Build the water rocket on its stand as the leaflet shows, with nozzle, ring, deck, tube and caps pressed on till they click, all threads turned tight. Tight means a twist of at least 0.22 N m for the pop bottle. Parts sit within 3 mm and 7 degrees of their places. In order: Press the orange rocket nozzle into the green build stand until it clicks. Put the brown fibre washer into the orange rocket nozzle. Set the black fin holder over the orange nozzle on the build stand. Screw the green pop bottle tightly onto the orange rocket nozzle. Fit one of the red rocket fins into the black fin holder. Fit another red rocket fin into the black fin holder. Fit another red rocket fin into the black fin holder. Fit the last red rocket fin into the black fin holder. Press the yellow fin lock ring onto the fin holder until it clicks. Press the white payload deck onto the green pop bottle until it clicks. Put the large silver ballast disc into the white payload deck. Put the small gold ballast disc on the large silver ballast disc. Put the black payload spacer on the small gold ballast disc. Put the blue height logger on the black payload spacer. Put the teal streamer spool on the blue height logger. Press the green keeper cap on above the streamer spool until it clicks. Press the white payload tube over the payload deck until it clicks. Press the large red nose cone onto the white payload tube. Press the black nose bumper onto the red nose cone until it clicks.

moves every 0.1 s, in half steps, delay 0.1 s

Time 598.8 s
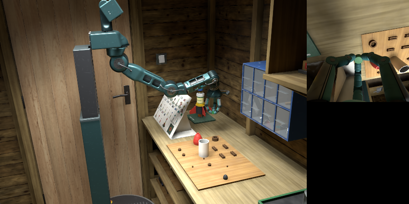C519 R588661677495599490460488409016t500484652i516509652m487508652e520616659

R501440618502506496500
R494440620502506496500
R490438620504504496500
R483440617506504496500
R477438617506504496500
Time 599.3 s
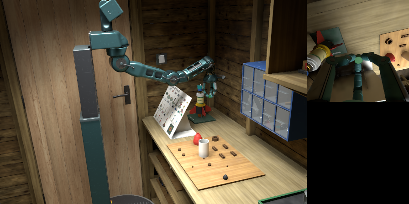C519 R589645710497600492455491411016t500484652i516509652m487508652e523603678

R471440612506504496500
R468446604508504497500
R469458592508504499500
R477478566506502498500
R485498541
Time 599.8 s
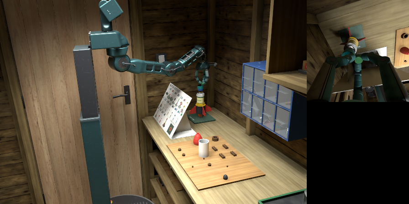C519 R581630740499600498451498413016t500484652i516509652m487508652e519593693

R493506517
R498502504502500500500
hold
Ri487491492m512494494
Ri487491492
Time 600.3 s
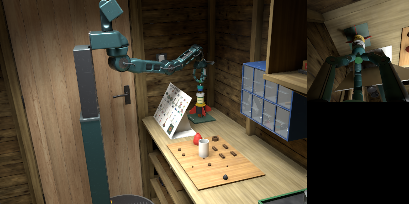C519 R579630746500600500451500413016t500484652i516509652m487508652e517592696

R502510498502500506500i487491492
R504518498503500510500i487491493
R502518498503500508500i487491493
R500516498i487491493
R500516498i487491493
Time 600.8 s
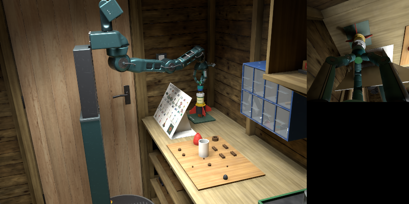C519 R579633745494600502451499413016t500484652i516509652m487508652e519590695

R498514502500500498500i487491493
Ri487491493
R500504500i487491493
Ri487491493
Ri487491493
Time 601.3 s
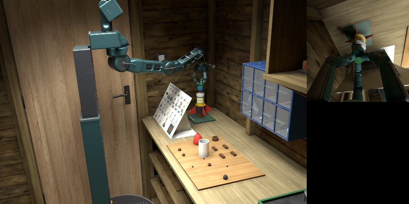C519 R579635746495600502451500413016t500484652i516509652m487508652e518592695

Rt500507497i490493495m509495496
R500506500t500502499i497498499m503498499
Rt500499500i501500500m499500500
R500502500t500499500i501501500
R500496500t500498500i501501500m499501500
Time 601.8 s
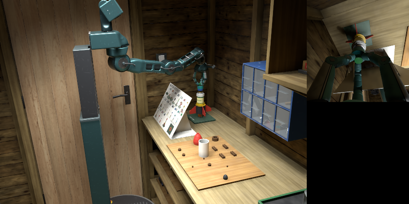C519 R579635746495600502451500413018t500483652i517510652m486508653e518592695

R500486500t500498500i502501500m498501500
R500478500t500498500
R500482498t500498500m497502500
Rt500498500i499500500
hold
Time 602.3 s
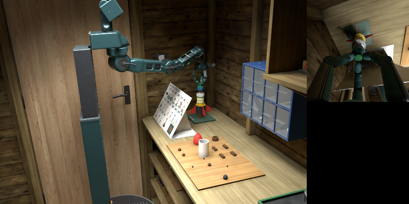C519 R579632746495600502451499413024t500480652i519511652m484509652e519590695

Rt500499500
Rt500502500i498499500m503498500
Rt500504500i496498500m505497500
Rt500504500
Rt500504500i496498500m505497500
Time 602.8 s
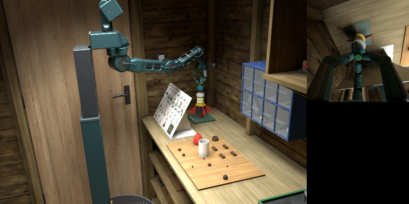C519 R579632745495600502451499413021t500481652i517510652m484509653e519590695

Rt500504500i496498500m505497500
Rt500504500i496498500m505497500
Rt500504500i496498500m505497499
Rt500504500i496498500m505497499
Rt500504500i499500500m501499499
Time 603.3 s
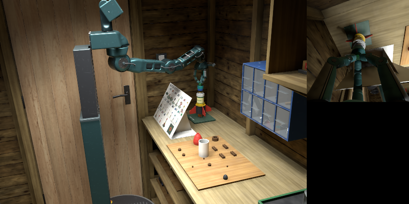C519 R579632745495600502451499413008t500487652i512507653m491505653e519590695

Rt500504500
Rt500503499i494496497m506496497
Rt500504497i491495495m509495495
Rt500504497m509495496
R500506500
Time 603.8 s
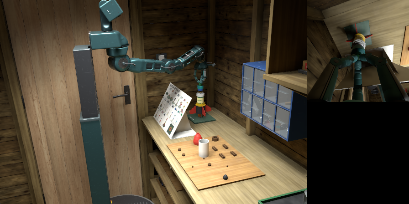C519 R579631745495600502451499413005t500491652i512507653m492505653e519590695

R500510502
R500520502
R500532500
R498542500498500502500
R500550500
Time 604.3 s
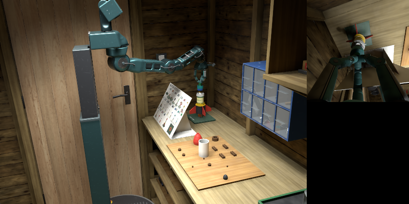C519 R579632746496600503451501413000t500492651i508505651m495503651e519591695

R500554500t500503499
R500554500t500504499i494496497m507496497
R500546500t500505498i493496496m508495496
R500532500i492495496m509495495
R500522500t500506497i491495495m510494494
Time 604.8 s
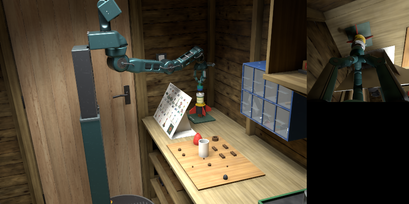C519 R579632745497600504451502413000t500492650i508504650m495503651e518591695

R500512500t500507497i490494495m511494494
R500502500t500508497i489494494m512493493
R498496500t500509496i488493493m513492492
R498496500t500509495i487493492m514492491
Rt500499502i501501502m500500502
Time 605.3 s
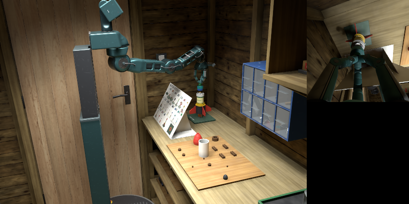C519 R579632745495600502451499413000t500492651i507504651m495503651e519590695

R500498500t500502502i499499502m502499502
Ri497499501m502499500
Rt500498500i502501500m497502499
Rt500492499i507504499m492505499
Rt500486499i512507499m488507499
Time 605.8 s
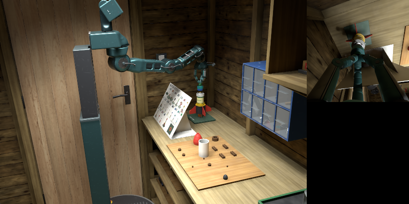C519 R579631745495600502451499413001t500491654i508505653m493504654e519590695

Rt500483500i515509500m485509500
Rt500488500
hold
hold
hold
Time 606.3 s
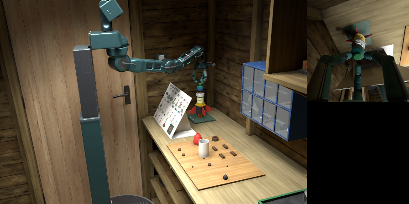C519 R579631745495600502451499413038t500472653i524514652m477513653e519590695

R500502500
R500510500
R500518500
R500518500
R500514500
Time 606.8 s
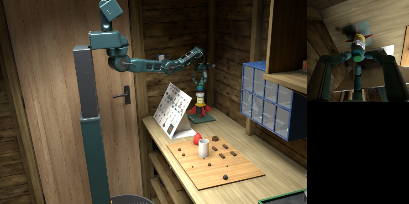C519 R579634745495600502451499413039t500472653i524514653m476514653e519591695

hold
hold
hold
Rt500506500i495497500m505497500
hold
Rt500506500m505497500
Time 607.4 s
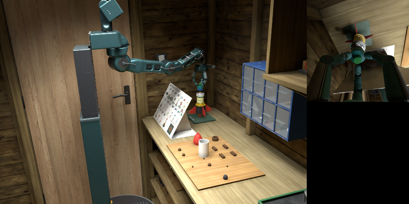C519 R579635746495600502451499413034t500475653i522513653m478513653e518592695

Rt500506500i495497500m505497500
Rt500506500i495497500m505497500
Rt500503500i498499500m505497500
Rt500500499i500500499m505497499
Rt500504498i495497498m503498498
Rt500508497i490494496m508495496
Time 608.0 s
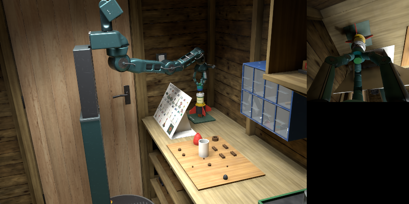C519 R579635745495600502451499413023t500481653i519511653m485509653e518592695

Rt500511496i487492494m510494494
hold
Rt500508497
hold
Ri487493494
hold
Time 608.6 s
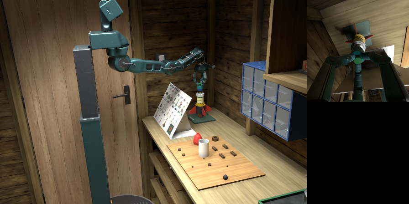C519 R579635745495600502451499413020t500483653i518511653m485509652e518592695

hold
R498500504
hold
R498500504
hold
Rt500508496i486493493m511494494
hold
Rt500509496i485493493m512494494
Ri485493493m512494494
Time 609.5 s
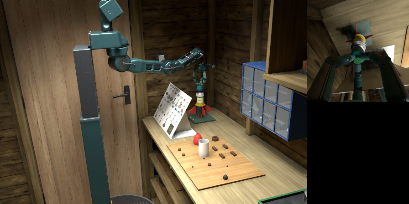C519 R578635746495600501451499413020t500483652i518511653m485509652e518592695

R500498500i485493493m513494494
R500494500i484493493m513494494
R500492500i484493492m513494493
Rt500510496i483492492m514493493
Rt500511495i482492491m515493492
Ri482492491m515493492
Ri482492491m515493492
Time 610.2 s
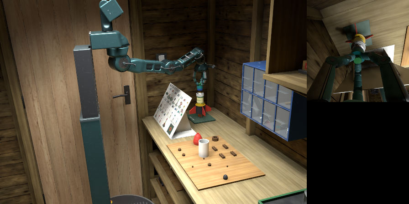C519 R579635746495600501451499413020t500483653i518511653m485509653e518591695

Ri482492491m515493492
R498494500i482492491m515493492
Ri482492491m515493492
Ri482492491m515493492
Ri482492491m515493492
R498494500i482492491m515493492
Ri482493491m515493492
Ri482493491m515494492
Ri482493491m516494492
Ri482493491m516494492
Ri481493491m516494492
Ri481493491m516494492
Rt500506497i490496496m508497496
R498498500t500501500i501500500m501500500
R498498500500500498500t500499500m499500500
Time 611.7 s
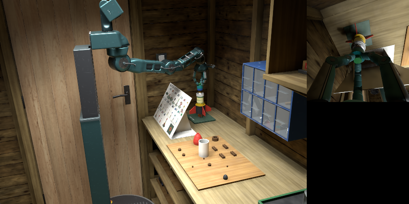C519 R579635746495600501451499413020t500483653i518511653m485509653e518592695

R496498502499500492500t500498500i501501500m499501500
R496500502497500492500t500498500i502501500m498501500
Rt500497500i503502500m497502500
Rt500495500m496503500
Ri500500499
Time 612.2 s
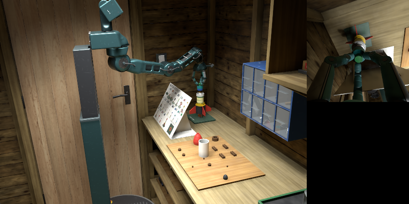C519 R578634747500600500451500413026t500480653i521512653m483510653e517595696

hold
hold
hold
Rt500506500i495497500m505497500
hold
Rt500506500m506497500
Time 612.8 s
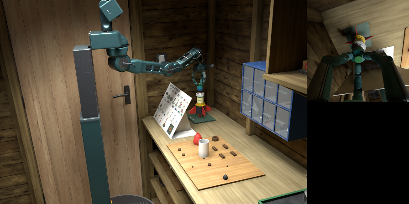C519 R578634747499600500451500413029t500477653i520511653m480511653e517595696

Rt500506500i495497500m506497500
Rt500506499i500500499m506497499
Rt500503499i498499499m503499499
Rt500506497i492495496m507496496
R500500500t500509495i487492494m511494493
Ri488493494m511494494
